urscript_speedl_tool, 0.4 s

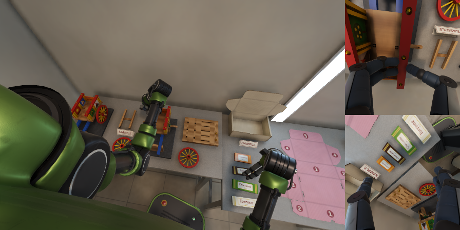R 389 745 200, -5 100 6, -77 0 -63, 126, tips 0 -75 145, 12 74 146, -12 74 147. L -123 794 520, -1 100 -1, -99 -1 15, 13, tips 0 15 128, 12 -15 130, -12 -14 130. Base. Head 25 57. Camera 1786, 0 84 54, 100 0 0

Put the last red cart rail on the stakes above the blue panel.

speedl(in_tool([0.000, 0.000, 0.000, 0.00, 0.00, 0.00]), a=5) # right
rq_move(0) # right
set_thumb([0.000, 0.000, 0.000]) # right
set_index([0.000, 0.000, 0.000]) # right
set_middle([0.000, 0.000, 0.000]) # right
speedl(in_tool([0.000, 0.000, 0.000, 0.00, 0.00, 0.00]), a=5) # left
rq_move(216) # left
set_thumb([0.000, 0.020, 0.007]) # left
set_index([0.000, -0.017, 0.005]) # left
set_middle([0.000, -0.018, 0.005]) # left
set_base([0.000, 0.000, 0.000])
set_head([0.00, 0.00])
